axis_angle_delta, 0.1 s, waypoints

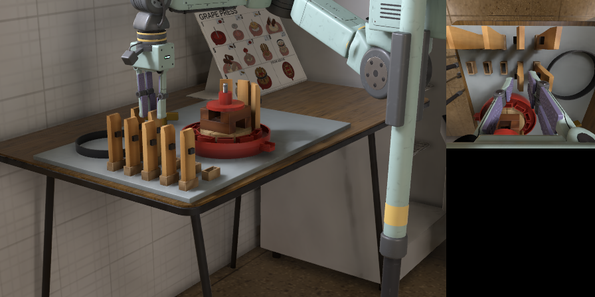R 620 333 141, 1 0 -100, 98 20 1, 28. Camera -679 1269 554, 72 -63 -30, -66 -75 -1

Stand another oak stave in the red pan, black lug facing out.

position: 0.0 0.0 -1.0; rotation: 0.57 0.53 0.63 0.7
